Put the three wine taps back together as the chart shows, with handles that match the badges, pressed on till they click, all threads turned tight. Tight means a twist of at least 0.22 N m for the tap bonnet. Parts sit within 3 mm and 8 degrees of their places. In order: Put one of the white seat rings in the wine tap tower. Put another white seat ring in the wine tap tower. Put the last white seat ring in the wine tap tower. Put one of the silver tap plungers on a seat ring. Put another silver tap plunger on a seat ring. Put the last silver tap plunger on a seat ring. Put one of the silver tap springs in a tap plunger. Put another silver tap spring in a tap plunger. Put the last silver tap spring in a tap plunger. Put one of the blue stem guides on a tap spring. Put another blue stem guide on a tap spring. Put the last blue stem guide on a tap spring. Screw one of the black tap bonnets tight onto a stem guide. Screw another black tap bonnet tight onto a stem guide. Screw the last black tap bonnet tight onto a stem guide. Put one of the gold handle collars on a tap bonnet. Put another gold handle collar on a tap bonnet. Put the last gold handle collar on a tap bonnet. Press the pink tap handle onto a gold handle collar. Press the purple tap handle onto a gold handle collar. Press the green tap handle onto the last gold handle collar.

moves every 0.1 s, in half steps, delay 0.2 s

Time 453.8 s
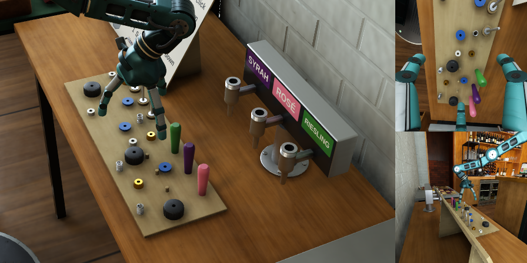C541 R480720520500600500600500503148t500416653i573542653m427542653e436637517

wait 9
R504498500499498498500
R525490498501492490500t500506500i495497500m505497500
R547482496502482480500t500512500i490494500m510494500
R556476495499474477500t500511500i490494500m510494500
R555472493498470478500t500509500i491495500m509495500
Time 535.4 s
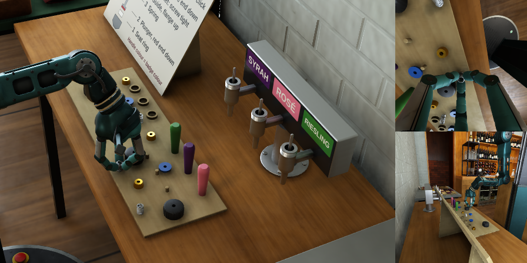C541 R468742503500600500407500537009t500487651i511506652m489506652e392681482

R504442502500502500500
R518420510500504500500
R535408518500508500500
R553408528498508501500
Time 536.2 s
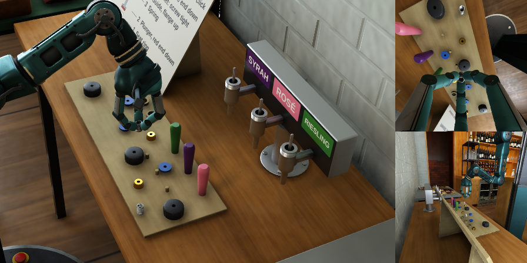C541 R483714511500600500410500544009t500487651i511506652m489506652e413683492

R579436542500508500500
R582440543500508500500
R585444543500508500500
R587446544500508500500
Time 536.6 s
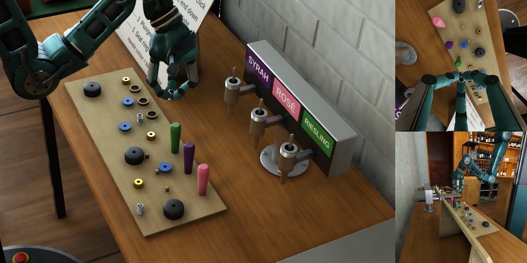C541 R500700519500600500413500549009t500487651i511506652m489506652e435679503

R588450546500508500500
R588456546500508500500
R585466543499508498500
R564490533
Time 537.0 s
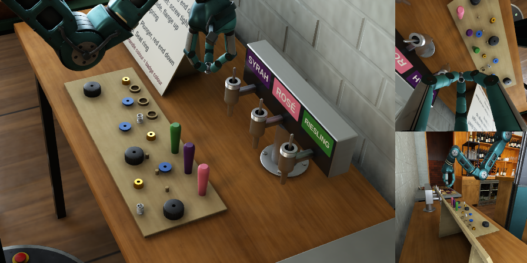C541 R518690529499600500416499554009t500487651i511506651m489506652e455667513

R538512519502502499500
R514516507502502499500
R503510501
hold
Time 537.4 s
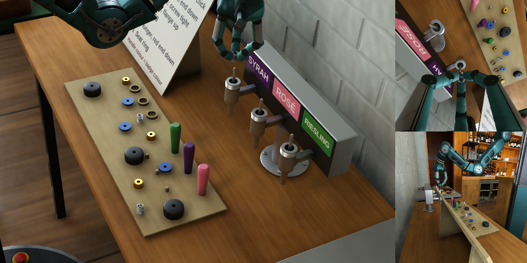C541 R528690533499600500418499557009t500487651i511506651m489506652e461661517

hold
Ri492494495m508494495
Ri492494495m508494495
Ri492494495m508494495
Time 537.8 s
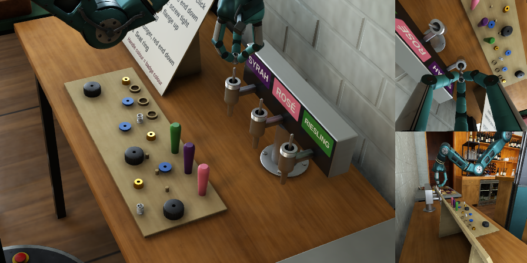C541 R528690533500600500418500557009t500487651i511506651m489506652e461662516

R502506499i492494495m508494495
R502516499t500507497i492494496
R500524500i492494496m508494495
R500528500i492494495m508494495
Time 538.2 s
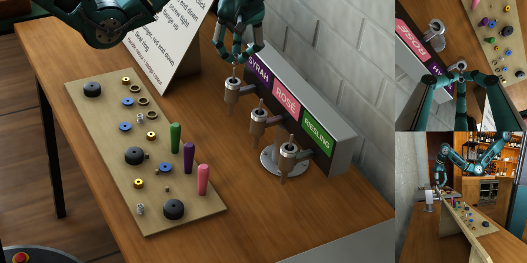C541 R528692533500600500418500557009t500487651i511506651m489506652e461662516

R500534500i492494495m508494495
R500540500i492493495m508494495
R500536500i492494495m508494495
R500528500i492494495m508494495
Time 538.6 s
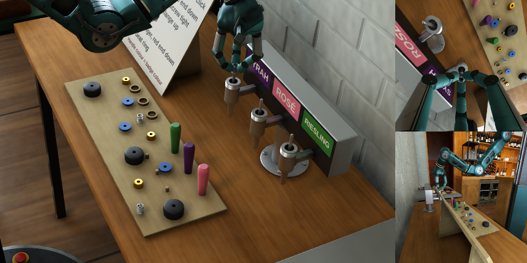C541 R528699533500600500418500557009t500487651i511506651m489506652e459664515

R500518500i492494495m508494495
R500510500i492494495m508494495
Ri492494495m508494495
Ri493494495m508494495
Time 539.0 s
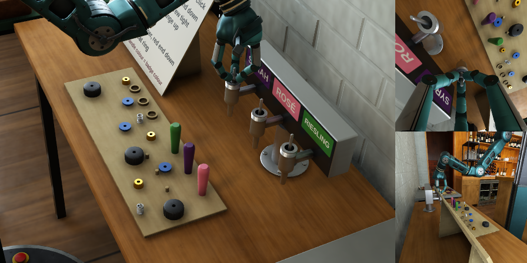C541 R528703533500600500418500557009t500487651i511506651m489506652e458665515

Ri493494495m508494495
Ri493493495m508494495
Rt500505497i494495497m506495496
Rt500502499i498498499m502498499
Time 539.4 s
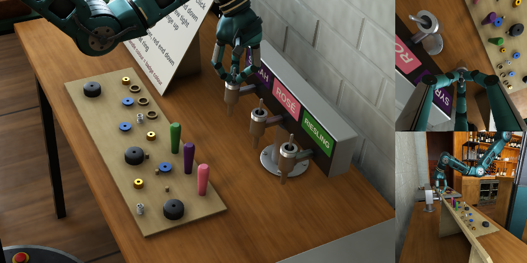C541 R528703533500600500418500557009t500487651i511506651m489506652e458665515

R500498500t500499500i501500500m499500500
Rt500499500i501501500m499501500
R500494500t500498500i501501500m499501500
R497472499t500498500i502501500m498501500
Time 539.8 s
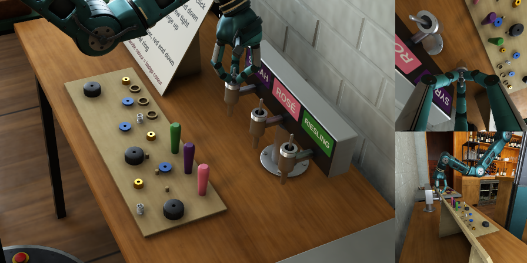C541 R528703533500600500418500557013t500485652i513507652m488507652e458665515

R491446501500502500500t500497500i503502500m497502500
R467434507500504500500t500497500m496502500
R438440514500506500500i503501500
R411474517500506500500t500498501i502501501
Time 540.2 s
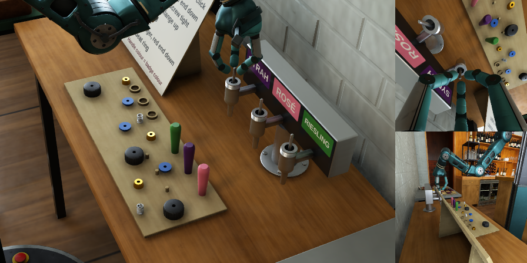C541 R526694534500600500419500558019t500482652i515509652m485509652e458664516

R399512520498506501500m498501501
R396540519499506503500
R400554519499506503500
R406566517500506500500
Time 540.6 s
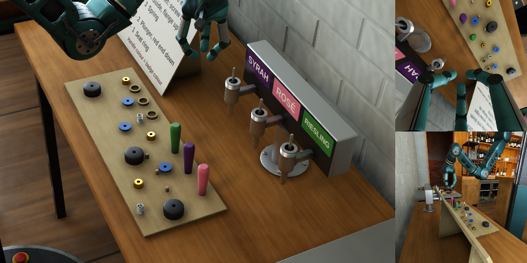C541 R506694538501600500421500562023t500480653i517510653m483510653e446671516

R414574517500506500500
R420580516501506502500
R426584514499506503500
R441594512499506503500
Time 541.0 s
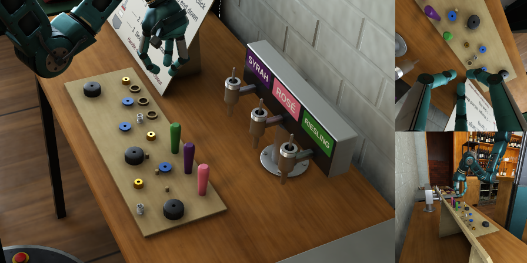C541 R487709542501600500424500565024t500480653i517510653m482510653e431678511

R456596509500506500500
R474582504
R489560502
R498534501
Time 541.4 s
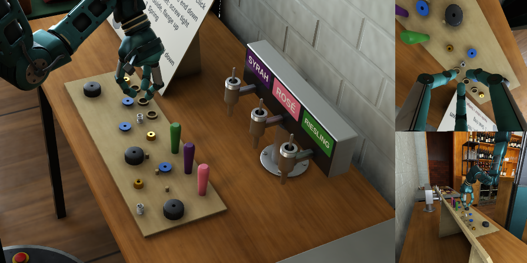C541 R477728544501600499427501568024t500480653i517510653m482510653e423681506

R500514500
R502504499
hold
hold
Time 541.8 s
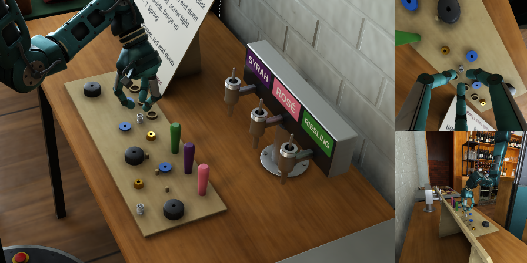C541 R477733544500600500427500568024t500480653i517510653m482510653e422681505

hold
R500518500
R500536500
R499540498
R500532500
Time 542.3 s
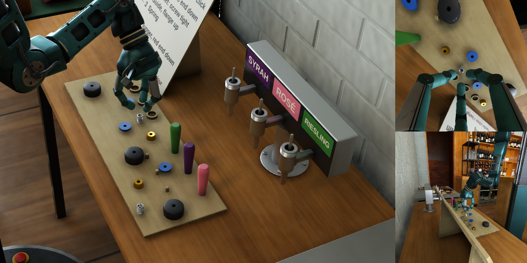C541 R477735544500600500427500568024t500480653i517510653m482510653e422681505

R500524500
R500516500
hold
R500502500
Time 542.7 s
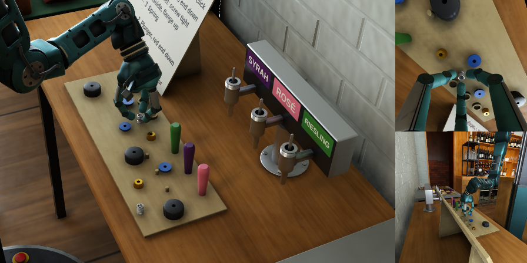C541 R477742544500600500427500568024t500480653i517510653m482510653e422681505

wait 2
Rt500505500i495497500m505497500
hold
Rt500505500i495497500m505497500
Rt500502499i497498498m504498498
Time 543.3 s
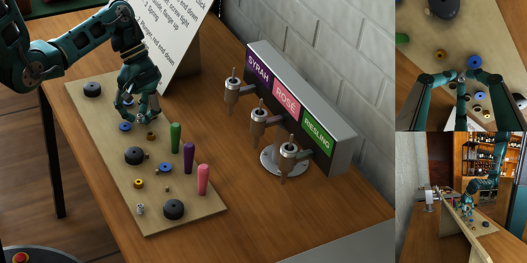C541 R477742544500600500427500568019t500483653i515509653m484509653e422681505

Rt500506497i493496496m508496496
Rt500509496i489494494m511494494
hold
hold
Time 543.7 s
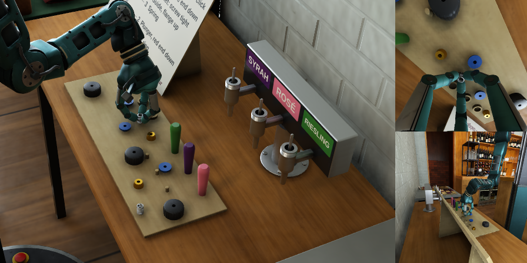C541 R477742544500600500427500568010t500486652i511507652m489507652e422681505

hold
R500474500
R503446498
R517424489500498500500
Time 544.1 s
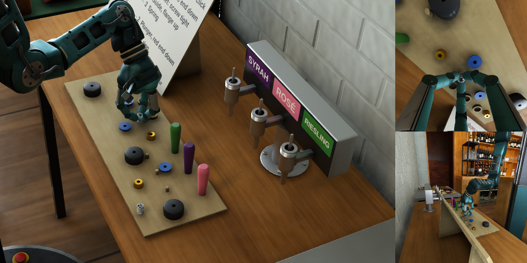C541 R477742544500600500427500568009t500487652i511506652m489506652e422681505

R533416481501496502500
R548414474501496502500
R558422468498496501500
R566428462498496501500
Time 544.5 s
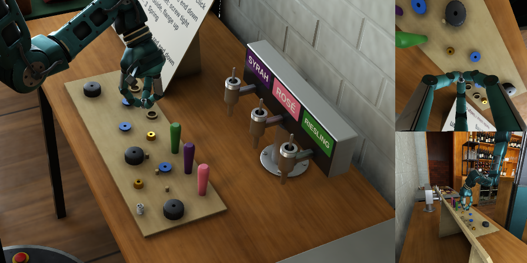C541 R481726541500600501425500567009t500487652i511506652m489506652e425681506

R571434459500494500500
R573438458499494498500
R575442457499496498500
R577444458500496500500
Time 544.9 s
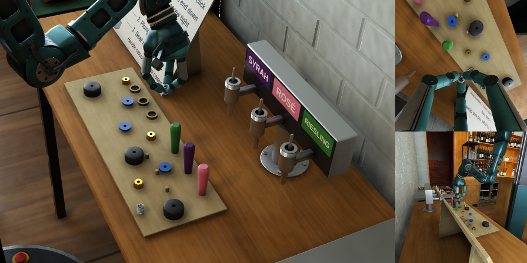C541 R496711533499600500423499564009t500487652i511506652m489506652e435678508

R579448457500496500500
R581450456499496498500
R582452454499496498500
R582454454500494500500
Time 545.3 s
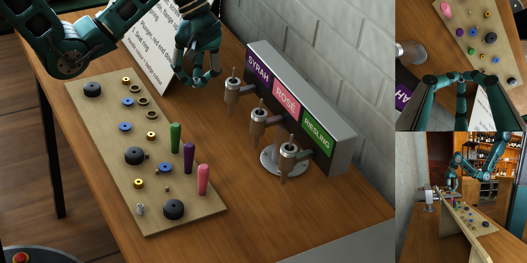C541 R512699524499600500421499561009t500487652i511506652m489506652e448672509

R583458452500494500500
R583464452499496498500
R578474455499496498500
R558496468
